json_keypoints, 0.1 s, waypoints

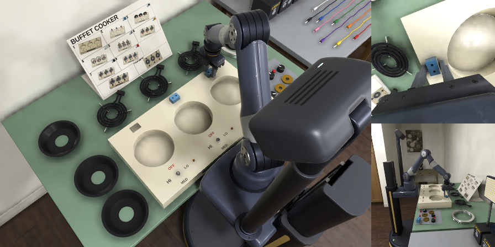R 507 -222 92, 0 1 -100, -100 1 0, 36. Base. Camera -62 429 1118, 37 -33 -87, -66 -75 0
{"arm": {"points": [506.9, -222.7, 212.2, 534.5, -221.9, 92.2, 479.0, -221.6, 92.2]}, "base": [0.0, 0.0, 0.000]}

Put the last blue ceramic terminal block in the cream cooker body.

{"arm": {"points": [505.4, -221.9, 218.2, 534.5, -221.9, 98.5, 479.0, -221.6, 97.9]}, "base": [-0.1, -0.5, -0.001]}
